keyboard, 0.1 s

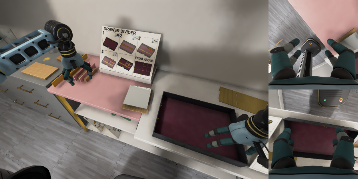R 342 447 130, 0 100 0, -99 0 17, 112, tips 19 -66 131, 19 66 131, -19 66 131, -19 -66 131. L -266 392 422, 0 100 0, 86 0 50, 70, tips 19 43 130, 19 -43 130, -19 -43 130, -19 43 130. Base. Head 10 49. Camera 619, 0 75 66, 100 0 0

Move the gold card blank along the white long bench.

B 7 -10 -2.4
